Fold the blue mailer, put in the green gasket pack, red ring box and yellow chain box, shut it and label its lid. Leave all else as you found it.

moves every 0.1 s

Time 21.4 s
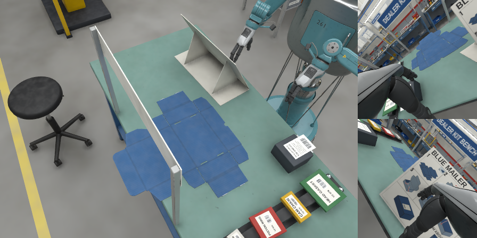C557 R577748516500600500429500430096t515488623i521606624m504606625e611744587 L623734442500600500571500570096t515512623i521394624m504394625e700698417

hold
R499493498 L500493500
R497481494 L500482500
R495469491 L500474500
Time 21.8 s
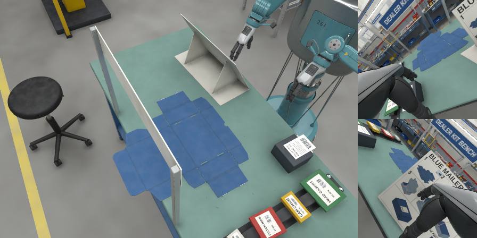C557 R576743514500600500429500430096t515488623i521606624m504606625e608744584 L624729442500600500571500570096t515512623i521394624m504394625e700697417

R493461491e460480479 L500472500
R494457493e450468488 L500472500
R497456497e449459496 L500472501
R500455500e450450505 L500472500e495480498
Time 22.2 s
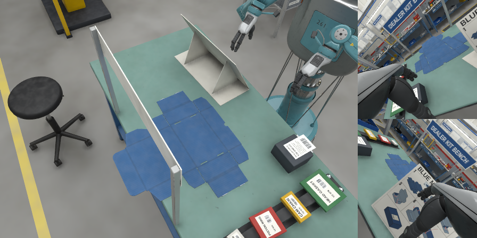C557 R574725512500600500429500430096t515488623i521606624m504606625e589732578 L624717442500600500571500570096t515512623i521394624m504394625e697691416

R503455503e454443510 L500472500e497474497
R504456505e462442510 L500472500e498470497
R504456505e470444507 L500473500e500469498
R503467503e481459504 L500480500e500477499
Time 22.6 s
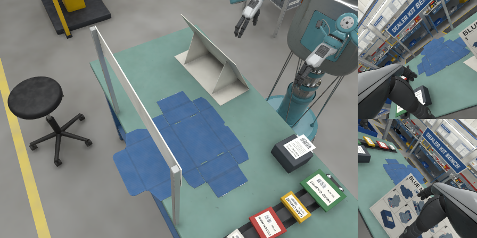C557 R575708514499600500429500430096t515488623i521606624m504606625e573707582 L623707442500600500571500570096t515512623i521394624m504394625e696679415

R502485501 L500490500
L500498500
hold
R500500500
B504500498
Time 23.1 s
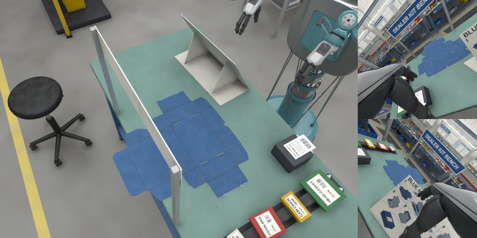C557 R576704514500600500429500430096t515488623i521606624m504606625e571703582 L624704442500600500571500570096t515512623i521394624m504394625e696676415

B513502491
B526503482
B539504475
B549505469
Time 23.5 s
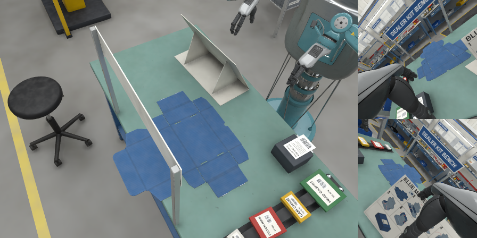C557 R569704512500600500425500433096t515488623i521606624m504606625e566703580 L613704438500600500574500567096t515512623i521394624m504394625e684676407

B556506464
B560506460
B560505460
B558505461
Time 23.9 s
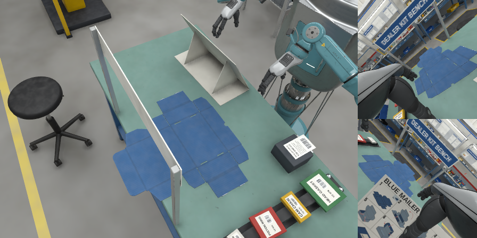C557 R549704507500600500418500443096t515488623i521606624m504606625e555703575 L584705428500600500582500557096t515512623i521394624m504394625e651676389

B553505465
B545504470
B535503477
B523503484
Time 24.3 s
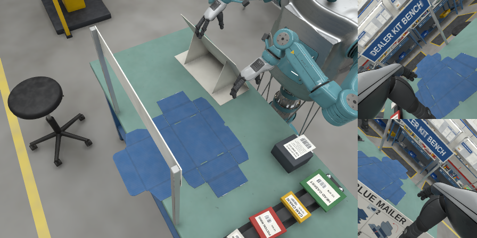C557 R532705505500600500413500451096t515488623i521606624m504606625e546703572 L560705423500600500587499549096t515512623i521394624m504394625e624676379

B510502493
hold
hold
hold
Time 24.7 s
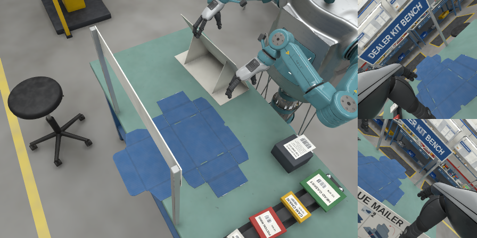C557 R531704505500600500412500452096t515488623i521606624m504606625e545703572 L557704423500600500588500548096t515512623i521394624m504394625e620676377

hold
hold
hold
hold
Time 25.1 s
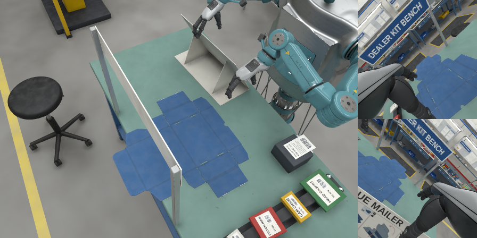C557 R531704505500600500412500452096t515488623i521606624m504606625e545703572 L557704423500600500588500548096t515512623i521394624m504394625e620676377

hold
R494496504498489502500t500501501i500499501m500498500e508491523 L509511488500503500500
R489493508496479505500t500507501i500493501m500493500e519483546 L520521477500506500500
R491499510495477506500t500511501i500488501m500488500e526487548 L525525472500508500500
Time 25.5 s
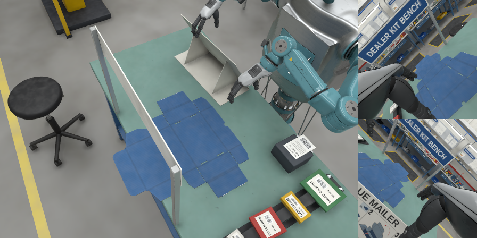C557 R528703506497600497421496439096t515490624i521603625m504604625e548700581 L561709418500600500590500545096t515512623i521394624m504394625e627679373

R494510509496481505500t500514501i500486501m500488500e528495540 L524524472500508500500
R498521507497489503500t500513500i500488500m500488500e526501530 L523525472500508500500
R502524505499496501500t500512500i500489500m500488500 L523525472500507500500
R503517503t500513500i500490500m500488500 L524526472500507500500
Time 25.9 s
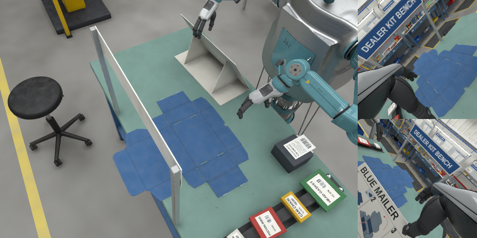C557 R527710509493599492433490426066t515506624i521586626m504588625e559699594 L571719406500600500594500534096t515512623i521394624m504394625e647685364

Rt500513500i500489500m500488500 L524525472500508500500
R500501500t500511500i500488500m500488500 L523525472500508500500
Rt500510500i500489500m500489500 L523525472500507500500
Rt500502500i500494500m500495500 L524525472500507500500
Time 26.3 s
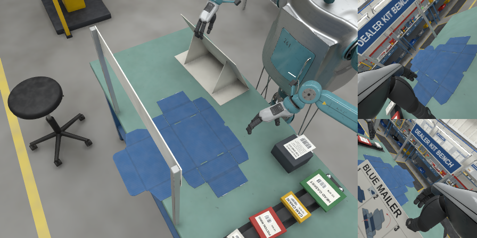C557 R528712509493599492433490426037t515520624i521572626m504573625e560699595 L581730394500600500597501523096t515512623i521394624m504394625e668687362

Rt500502500i500497500m500496500 L522523474500507500500
Rt500499500i500498500m500499500 L514515484
Rt500508498i500494498m500497499 L505505494
Rt500502500i500500499m500499500 L500500499500500499500
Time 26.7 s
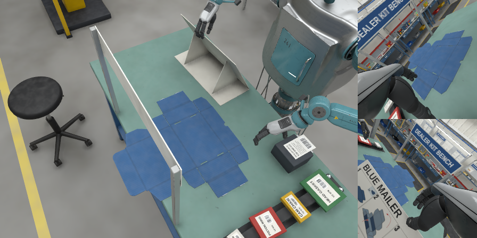C557 R528712509493599492433490426031t515523624i521568625m504570625e560699595 L587737387499600500599501517096t515512623i521394624m504394625e679686363

Rt500505499i500497499m500498499
Rt501511498i500494499m500496499 L500500500500500500500
Rt500499500i500502501m500501500
Rm500502501
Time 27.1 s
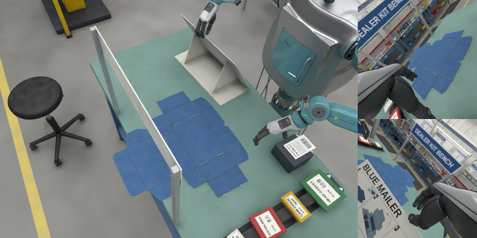C557 R528712509493599493433490426019t516531623i521563624m504567624e560699595 L587737387500600500599500516096t515512623i521394624m504394625e679686363

R500501500
R501507502t500497501
R501513503
R500516503
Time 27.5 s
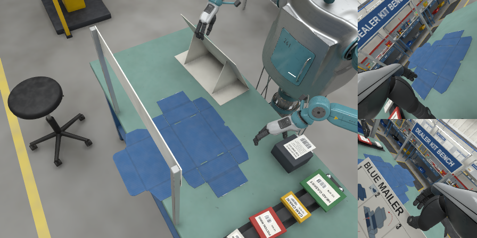C557 R528715510493599492433490426030t515524624i521569625m504570625e561700596 L587737387500600500599500516096t515512623i521394624m504394625e679686363

R498517502
R497517501
R497515501
R498510501
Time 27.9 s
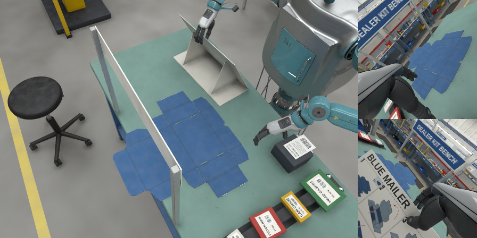C557 R527721511493599492433490426030t515524624i521569625m504570625e565702598 L587737387500600500599500516096t515512623i521394624m504394625e679686363

hold
hold
Ri500497500m500497500
Ri500495500m500495500
Ri500495500m500495500
